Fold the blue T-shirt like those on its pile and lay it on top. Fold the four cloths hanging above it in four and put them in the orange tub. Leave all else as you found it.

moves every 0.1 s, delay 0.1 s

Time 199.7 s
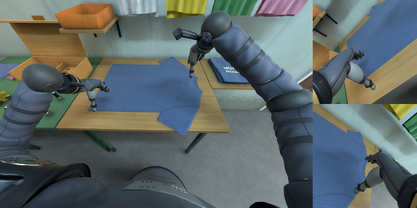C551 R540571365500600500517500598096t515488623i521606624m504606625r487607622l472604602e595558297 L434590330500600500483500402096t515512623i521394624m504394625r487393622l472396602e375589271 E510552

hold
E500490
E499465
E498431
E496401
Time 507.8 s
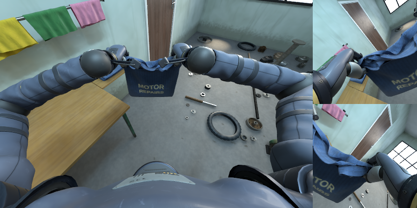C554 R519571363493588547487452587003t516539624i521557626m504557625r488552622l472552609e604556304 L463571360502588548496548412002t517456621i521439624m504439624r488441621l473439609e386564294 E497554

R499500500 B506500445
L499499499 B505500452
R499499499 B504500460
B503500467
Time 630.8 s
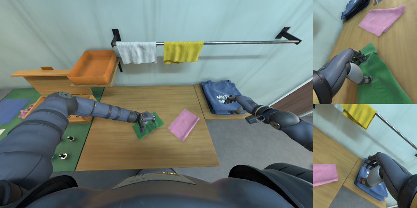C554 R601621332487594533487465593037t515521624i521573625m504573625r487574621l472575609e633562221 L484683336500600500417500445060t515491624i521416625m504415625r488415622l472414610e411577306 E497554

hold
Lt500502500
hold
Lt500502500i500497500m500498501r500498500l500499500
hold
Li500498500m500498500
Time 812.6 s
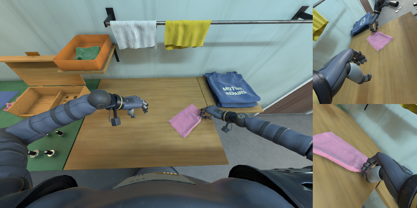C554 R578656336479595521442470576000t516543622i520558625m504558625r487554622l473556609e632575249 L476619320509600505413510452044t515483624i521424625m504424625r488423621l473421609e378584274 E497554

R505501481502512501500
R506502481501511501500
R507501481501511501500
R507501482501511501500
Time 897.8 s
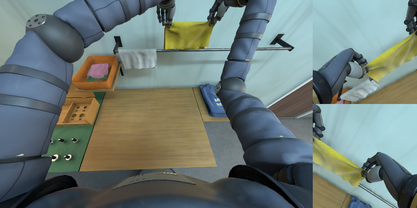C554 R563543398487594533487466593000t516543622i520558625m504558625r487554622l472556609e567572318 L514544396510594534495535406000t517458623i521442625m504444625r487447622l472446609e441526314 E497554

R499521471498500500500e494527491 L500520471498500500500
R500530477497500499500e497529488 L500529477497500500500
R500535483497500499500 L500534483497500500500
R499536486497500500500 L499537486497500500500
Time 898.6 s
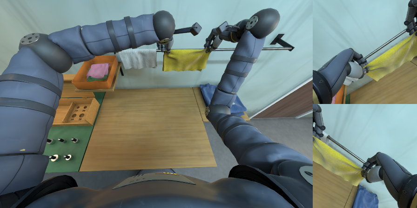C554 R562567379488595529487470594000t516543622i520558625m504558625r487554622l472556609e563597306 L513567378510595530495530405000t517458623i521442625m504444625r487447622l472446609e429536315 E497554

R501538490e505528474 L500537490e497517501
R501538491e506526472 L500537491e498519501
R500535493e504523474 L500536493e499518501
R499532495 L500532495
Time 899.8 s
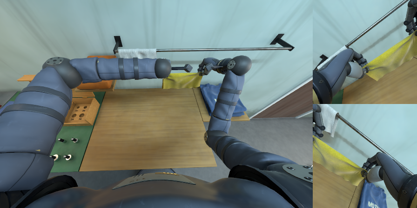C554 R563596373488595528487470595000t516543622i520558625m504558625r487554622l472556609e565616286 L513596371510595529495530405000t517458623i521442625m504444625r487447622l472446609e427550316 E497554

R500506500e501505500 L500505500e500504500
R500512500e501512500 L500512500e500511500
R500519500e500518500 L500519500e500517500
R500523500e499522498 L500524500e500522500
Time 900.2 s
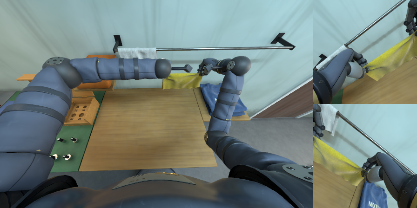C554 R563596373488595528487470595000t516543622i520558625m504558625r487554622l472556609e565616286 L513596371510595529495530405000t517458623i521442625m504444625r487447622l472446609e428550316 E497554

R500525500e499523497 L500525500e500524500
R500522500e500521499 L500522500e500522500
R500520500e500520500 L500519500e500520500
R500519500e500520500 L499519500e500520500
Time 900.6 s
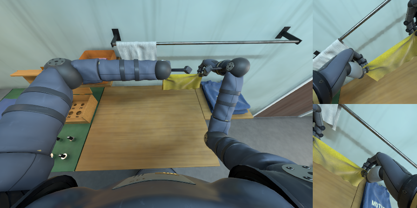C554 R563598373488595528487470595000t516543622i520558625m504558625r487554622l472556609e564618285 L513598371510595529495530405000t517458623i521442625m504444625r487447622l472446609e428552316 E497554

R500520500e500520500 L499520500e500520500
R500520500e500520500 L500520500e500520500
R500519499e500520501 L500519500e500520500
R500519499e500520501 L500519500e500520500
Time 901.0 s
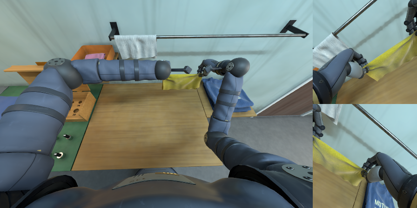C554 R563598373488595528487470595000t516543622i520558625m504558625r487554622l472556609e564617285 L513598371510595529495530405000t517458623i521442625m504444625r487447622l472446609e428551316 E497554

R500519500e500520501 L500519499e500520500
R500520500e500520500 L500520499e500520500
R500519500e500520501 L500519500e500520500
R500515500e501519503 L500516500e500518500
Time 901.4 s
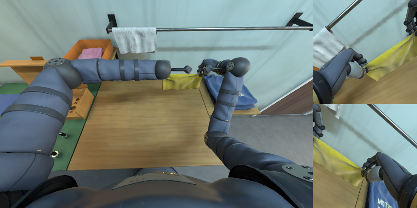C554 R563598373488595528487470595000t516543622i520558625m504558625r487554622l472556609e564617285 L513597371510595529495530405000t517458623i521442625m504444625r487447622l472446609e428551316 E497554

R500508500e501512504 L500509500e500511500
hold
R500500499
hold
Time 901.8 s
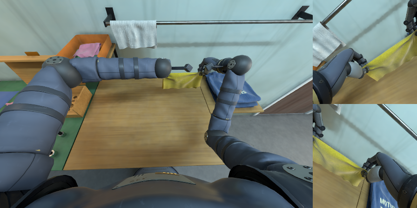C554 R563595373488595528487470595000t516543622i520558625m504558625r487554622l472556609e565616286 L513596371510595529495530405000t517458623i521442625m504444625r487447622l472446609e428550316 E497555

hold
hold
hold
hold
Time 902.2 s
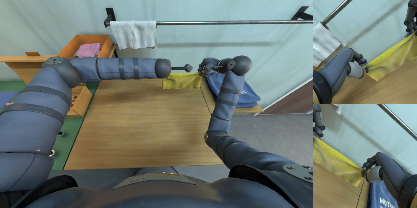C554 R563596373488595528487470595000t516543622i520558625m504558625r487554622l472556609e565616286 L513596371510595529495530405000t517458623i521442625m504444625r487447622l472446609e428550316 E497554

hold
hold
hold
hold
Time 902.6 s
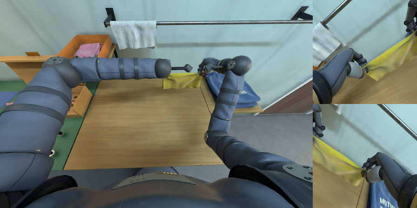C554 R563596373488595528487470595000t516543622i520558625m504558625r487554622l472556609e565616286 L513596371510595529495530405000t517458623i521442625m504444625r487447622l472446609e428550316 E497554

hold
hold
hold
hold
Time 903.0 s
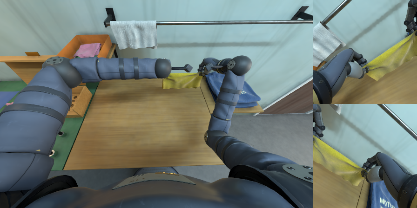C554 R563596373488595528487470595000t516543622i520558625m504558625r487554622l472556609e565616286 L513596371510595529495530405000t517458623i521442625m504444625r487447622l472446609e428550316 E497554

hold
hold
hold
hold
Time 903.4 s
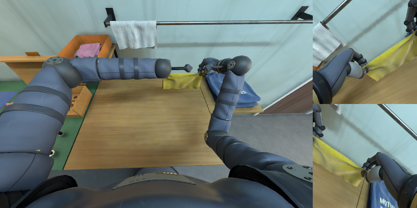C554 R563596373488595528487470595000t516543622i520558625m504558625r487554622l472556609e565616286 L513596371510595529495530405000t517458623i521442625m504444625r487447622l472446609e428550316 E497554

hold
hold
hold
R505503498e509502495 L505503498
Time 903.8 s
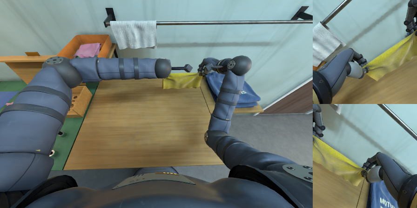C554 R563596373488595528487470595000t516543622i520558625m504558625r487554622l472556609e565616286 L513596371510595529495530405000t517458623i521442625m504444625r487447622l472446609e428550316 E497554

R511507495e514504491 L511507495
R518512492 L518512492
R523515491501500500500 L523515490501500500500
R523518489 L523517489
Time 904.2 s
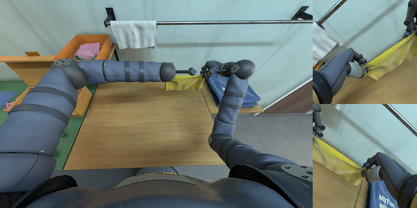C554 R568600371488595528487470595000t516543622i520558625m504558625r487554622l472556609e569617283 L519600369510595529495530405000t517458623i521442625m504444625r487447622l472446609e431551316 E497554

R521519488501500500500 L521518488502500500500
R519520487501500500500 L519520487
R518521487502500500500 L518521487502501500500e518511499
R515523486 L515523486e515512498
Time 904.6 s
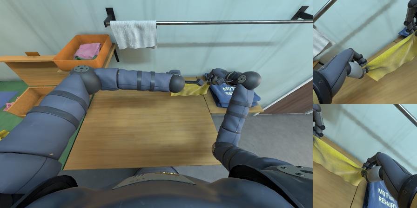C554 R577608366488595530487468594000t516543622i520558625m504558625r487554622l472556609e572622274 L528608364510594531494532405000t517458623i521442625m504444625r487447622l472446609e440557316 E497554

R512524484502500501500 L512524484502500500500e512522496
R508525484e504510469 L508525483502500500500e508534493
R505526484502500500500e503510469 L506526483502500500500e504540491
R503526484502499500500 L504526484502500500500e502542488
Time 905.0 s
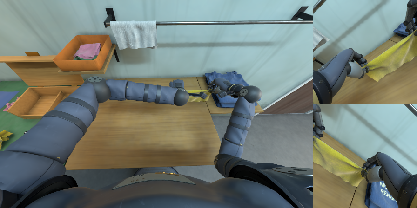C554 R582619359488594533487466593000t516543622i520558625m504558625r487554622l472556609e573626262 L532619357510594534494535406000t517458623i521442625m504444625r487447622l472446609e445567315 E497554

R502526484503500501500 L502526484503500500500e501542485
R503526483503500500500 L501526483503500500500e500541482
R503525481503500500500 L502525481503500499500e501540480
R503522478503500501500e496503466 L503522478504500499500e501539478
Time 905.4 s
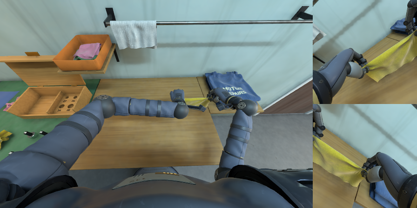C554 R583630352487592537487462592000t516543622i520558625m504558625r487554622l472556609e570629248 L534630350510592537494538408000t517458623i521442625m504444625r487447622l472446609e446585308 E497554

R503519476504500501500e505499460 L503520476504500500500e502537475
R504518474504500501500e510496457 L503518474504500500500e503536473
R504517473504500500500e513493456 L504516473504500500500e503534471
R504516473504500500500e513490457 L504516473504500500500e503532470
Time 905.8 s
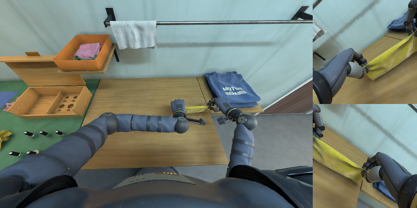C554 R585638342486590542487457589000t516543622i520558625m504558625r487554622l472556609e571629232 L535638340510590543494543410000t517458623i521442625m504444625r487447622l472446609e447601298 E497554

R503516473503500501500e514487458 L503516473504500500500e503526472
R503516473503500501500e509487463 L503516473504500499500e503524472
R503517474503500501500e500489468 L504517474503500499500e503525468
R503518474503500501500e496490472 L504518474503500500500e504523467
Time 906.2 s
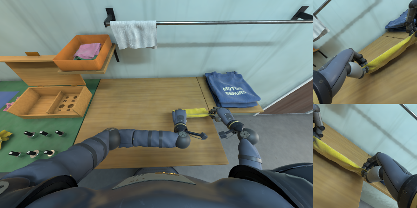C554 R586645330486587546488452587000t516543622i520558625m504558625r487554622l472556609e576624214 L537645328511587548494548413000t517458623i521442625m504444625r487447622l472446609e448613286 E497554

R503518474503500500500e503486471 L503518474503500500500e504519469
R504518474502500500500e510483471 L503517474502500500500e503516470
R504517474501500501500e505485476 L504516474502500500500e503515470
R504513476501500501500e496490481 L504513476e504513471
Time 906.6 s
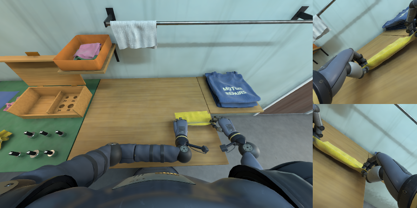C554 R588653318485585550488448585000t516543622i520558625m504558625r487554622l472556609e577617199 L538653316511585551494552415000t517458623i521442625m504444625r487447622l472446609e450623269 E497554

R503510479e493493485 L503511479
R502507484e497493488 L501507484
R501504489e501493491 L501504489
R501502494e503495495 L501502494
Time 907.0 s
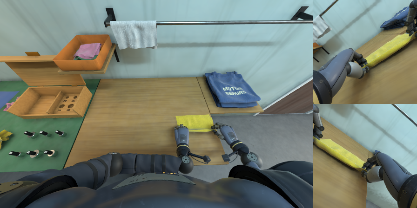C554 R589656311485585550488448585000t516543622i520558625m504558625r487554622l472556609e576614195 L539656309511585552494552415000t517458623i521442625m504444625r487447622l472446609e451626263 E497554

hold
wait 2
L500499501t500495498i500505498m500502499l500499500
L500499502t499501500i500501499m500499500r500496500l500496500
L500499502t498511501i500494500m500493500r500489500l500492500
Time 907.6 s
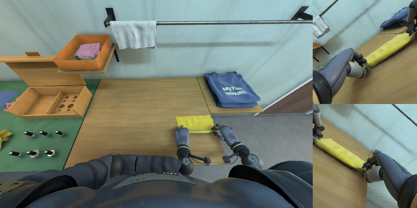C554 R589657310485585550488448585000t516543622i520558625m504558625r487554622l472556609e576613193 L539656308511585551494552415000t517458623i521442625m504444625r487447622l472445609e451626262 E497554

L500499503t498510502i500496501m500495501r500491500l500492500
L500498503t499516502i500489501m500489501r500488500l500489500
L500498502t500510501r500491500l500491500
Lm500494500l501492500
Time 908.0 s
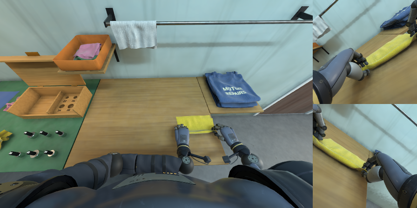C554 R589657310485585550488448585000t516543622i520558625m504558625r487554622l472556609e576613193 L539656309511585551494552415017t515469624i521437626m504437626r487437622l472436609e451626263 E497554

Lt500504500
hold
Lt500503500
Lt500503500
Lt500503500
L499500500t500504500i500499500m500499500l500499500
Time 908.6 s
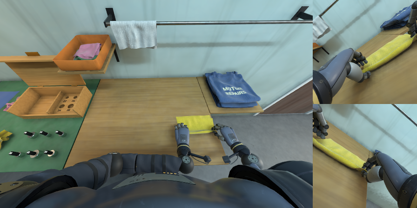C554 R589657310485585550488448585000t516543622i520558625m504558625r487554622l472556609e576613193 L540656309511585551494552415029t515475624i521431625m504431626r487430622l473428609e451626263 E497554

L494500498t500505501
L487500495t500506501i500498500m500498500r500498500l500498500
L479499494
R500500500 L474498495500501500500t499507500i500498500m500498500r500497500l500498500
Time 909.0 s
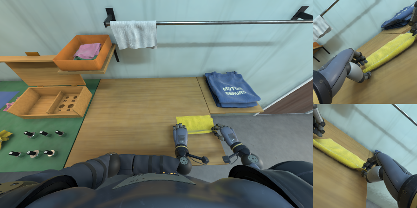C554 R589657310485585550488448585000t516543622i520558625m504558625r487554622l472556609e576613193 L536655308511585551494552415033t516477624i521429625m504429626r487429622l473427609e449626262 E497554

R503500498501500500500 L471494498499505500500
R506500497502500500500 L471490501497509500500t499505500i500498500m500498500r500498500l500498500e458494511
R506501496e501499498 L472487503496511501500t499500500e456490515
R506501497501500500500e504497498 L473486503496512502500t500498500m500498500e457487515
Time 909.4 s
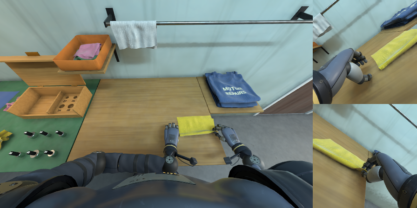C554 R591657309485584552488446584000t516543622i520558625m504558625r487554622l472556609e576613193 L524652307515587548486550414041t515483624i521427625m504427626r487426622l473425609e434626264 E497554

R506501497501500500500e503498498 L474485504495513502500t500497500i500499500l500499500e459484515
R505500497501500500500 L476484506495512503500i500499500r500499500l500499500e461480517
R504500497501500500500 L477483508495512505500t500499500
R504500498501500500500 L477483509494512506500i500499500m500499500l500499500
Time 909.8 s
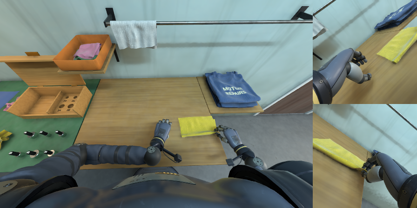C554 R593657308485583553488445583000t516543622i520558625m504558625r487554622l472556609e577613192 L513646309520590538469543415040t515481624i521426625m504426626r487425622l473424609e416619271 E497554

R504501498501500500500 L478483510494512506500t500501500
R504501498501500500500 L479482510495512505500i500499500r500499500l500499500
R503500498501500500500e501499499 L478482508495513505500
R502500498e504497498 L477483508495513505500
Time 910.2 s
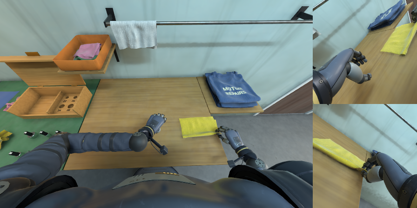C554 R595657307485583554488444582000t516543622i520558625m504558625r487554622l472556609e575613192 L504638313518595527450533420041t515481624i521425626m504425626r487425622l473423609e403607278 E497554

R502500498501500500500e506496497 L477484508495513505500
R503500498e505497498 L477484508495513505500m500499500l500499500
Re503499499 L477484508496513505500
R502501499 L477485507496513505500
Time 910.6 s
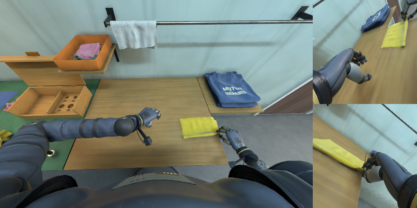C554 R596657306484582555488443581000t516543622i520558625m504558625r487554622l472556609e578611191 L492630316514598517431522431042t515482624i521425626m504424626r487424622l472422609e387586284 E497554

R502501499501500500500 L477485507495513504500
R502500498 L477485508495513504500t500501500i500499500r500499500
R502500499 L479486507496512504500e484461500
R501500499 L482488506497510503500
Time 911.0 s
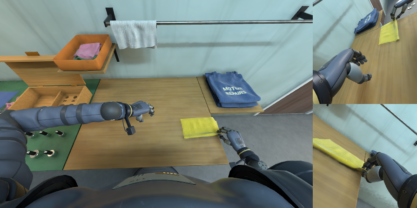C554 R597657306484581556488442581000t516543622i520558625m504558625r487554622l472556609e577612192 L483625319511599509419514443043t515482624i521424626m504424626r487424622l472422609e381574285 E497554

L487491504497508502500
L492494502498506501500
L496497501499503501500
L498500500
